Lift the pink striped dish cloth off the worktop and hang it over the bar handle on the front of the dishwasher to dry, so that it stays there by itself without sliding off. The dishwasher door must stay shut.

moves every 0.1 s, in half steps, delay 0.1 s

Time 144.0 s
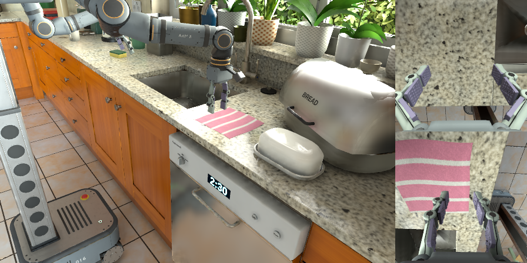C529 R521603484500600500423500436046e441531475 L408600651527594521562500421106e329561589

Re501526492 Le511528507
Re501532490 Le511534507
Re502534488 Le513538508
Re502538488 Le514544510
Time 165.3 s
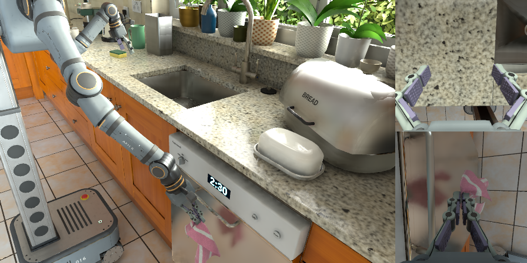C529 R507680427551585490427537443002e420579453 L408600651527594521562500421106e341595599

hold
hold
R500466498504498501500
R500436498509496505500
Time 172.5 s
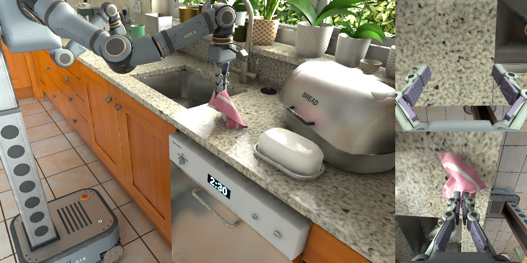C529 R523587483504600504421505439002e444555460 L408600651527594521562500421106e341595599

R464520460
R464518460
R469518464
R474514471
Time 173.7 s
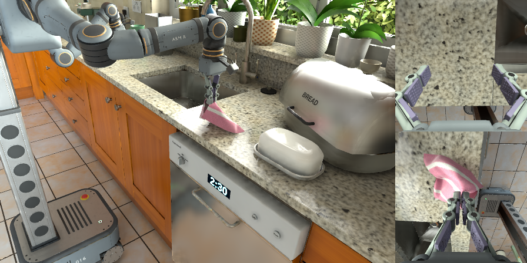C529 R515593473503600505421505439002e437546445 L408600651527594521562500421106e341595599

hold
hold
hold
hold
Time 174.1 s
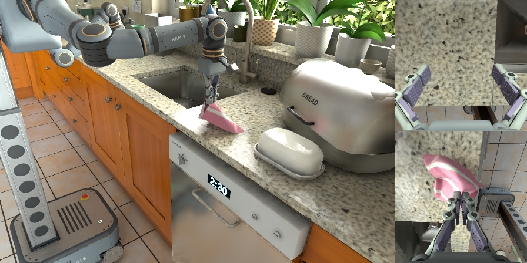C529 R515593473503600505421505439002e437545444 L408600651527594521562500421106e341595599

R492512497
R489526493502498502500
R489540491505498505500
R488542487507498507500
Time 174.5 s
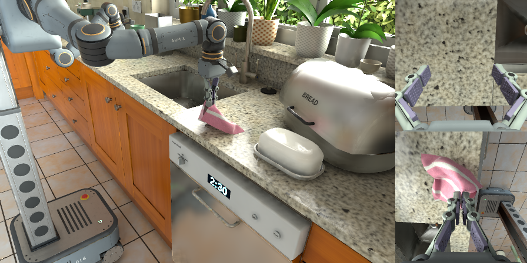C529 R515596473502600505421505439002e436545444 L408600651527594521562500421106e341595599

R488542485509500505500
R483540480507500505500
R480534474509500505500
R478530469509500509500
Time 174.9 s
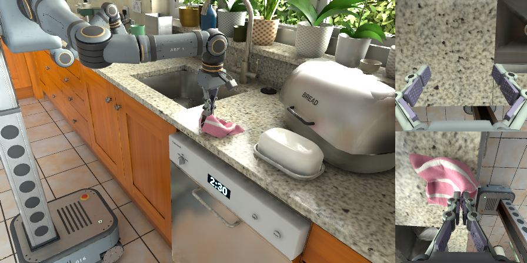C529 R513604470498599510421505438002e435545443 L408600651527594521562500421106e341595599

R477526465510500511500
R477526467510500511500
R475528467504500512500
R476526469497500510500
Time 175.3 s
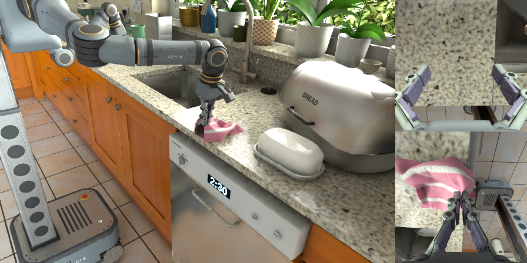C529 R511608465493599515421504439002e434545442 L408600651527594521562500421106e341595599

R476526469
R478524469
R478524469503500504500
R480524468507500505500
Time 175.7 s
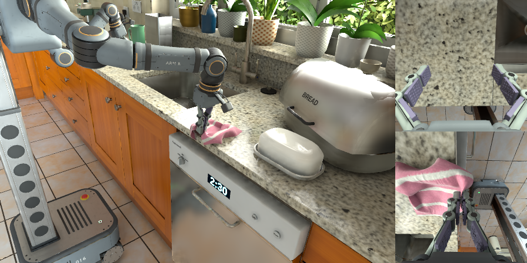C529 R507614459489598514421500439002e433545441 L408600651527594521562500421106e341595599

R482524468507500505500
R482524470505500505500
R482522472
R485518478
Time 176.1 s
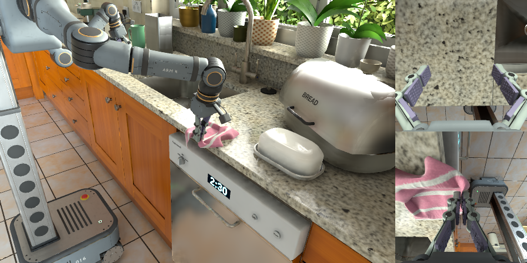C529 R505618454486597518421500439002e433546441 L408600651527594521562500421106e341595599

R488510485
hold
R494498497
hold
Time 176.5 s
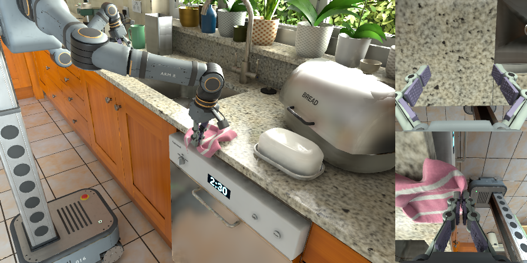C529 R504620452486597518421499439002e432547441 L408600651527594521562500421106e341595599

hold
hold
hold
hold
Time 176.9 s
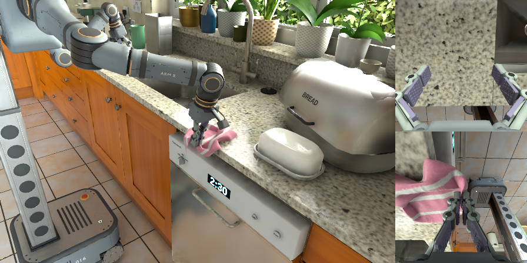C529 R504620452486597518421499439002e432547441 L408600651527594521562500421106e341595599

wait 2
R494508499
R492518499
R489528495503500495500
R489530495507500491500
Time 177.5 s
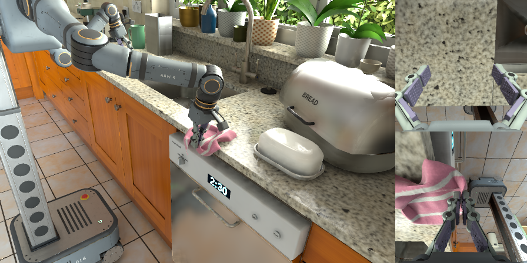C529 R504622452486597518421500439002e432548441 L408600651527594521562500421106e341595599

R487530494507500491500
R489528495
R489528495
R490528497
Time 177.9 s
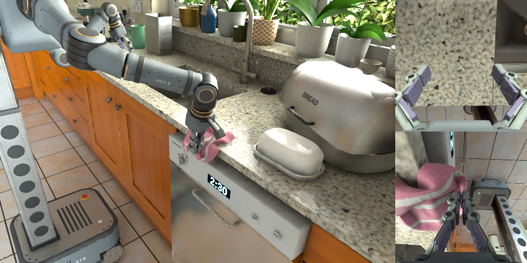C529 R503628451490597521421505439002e431548440 L408600651527594521562500421106e341595599

R492522497
R492516499
hold
hold
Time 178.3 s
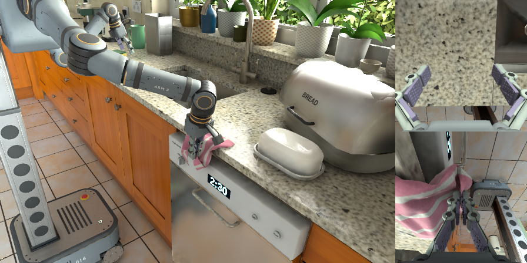C529 R502631450490597521421505439002e430550440 L408600651527594521562500421106e341595599

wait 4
R496496501
hold
hold
R496496501
R496494501 L496500501
R496490501e501496504 Le497492496
R496482501e501490504 Le495488495
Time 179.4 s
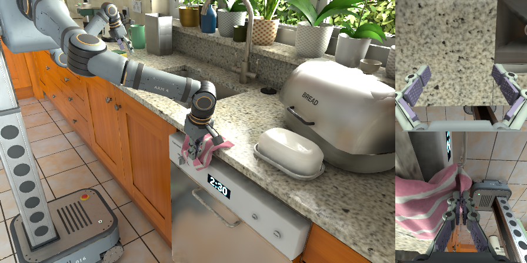C529 R502631450490597521421505439002e430550440 L408600651527594521562500421106e341595599

R496474501e501482504 Le493482491
R496468501e500476502 Le490478489
R496462501e500470502 Le488472487
R496458501e500464502 L498500500e486468486
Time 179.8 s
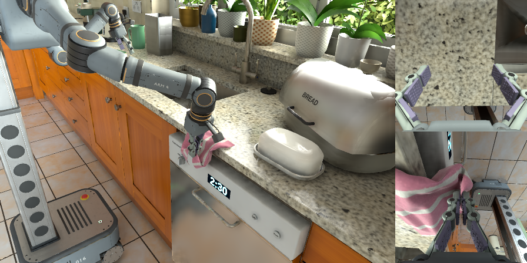C529 R502628451490597521421505439002e430546440 L408600651527594521562500421106e339592598

R494454501e500460502 Le486462484
R494448501e500454502 Le484460484
R494444501e500450502 L496500501e484456484
R496440501e500448502 Le482454484
